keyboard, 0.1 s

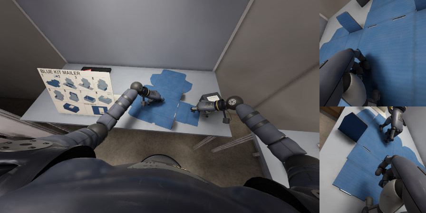R 252 630 322, -10 99 4, -93 -11 35, 31, tips 16 15 107, 16 78 107, 6 44 74, -10 40 66, -22 39 60. L -30 670 429, 0 100 1, -96 0 -27, 31, tips 15 -15 107, 16 -79 107, 6 -43 74, -10 -40 66, -21 -39 60. Base. Camera 670, 0 86 52, 100 0 0

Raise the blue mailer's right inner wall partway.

R> d1 f2 s1 x1
